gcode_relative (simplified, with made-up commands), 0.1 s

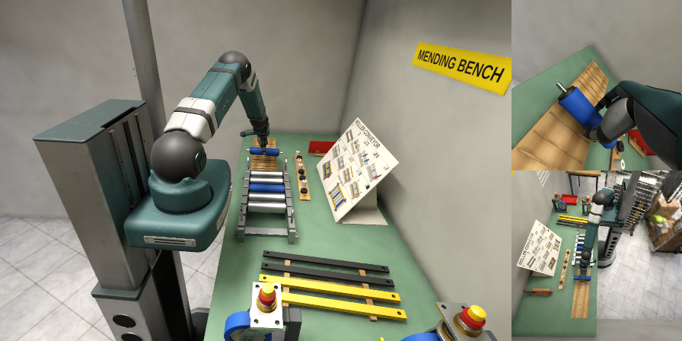R 227 678 72, 18 3 -98, 2 100 4, 20, tips 15 22 124, 16 71 125, 6 43 65. Base. Camera 261 -483 654, -6 85 -52, 100 8 2

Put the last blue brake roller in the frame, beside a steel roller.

G91 G1 X0.5 Y-2.4 Z5.3 A-0.5 B2.0 C-2.6 S4.7
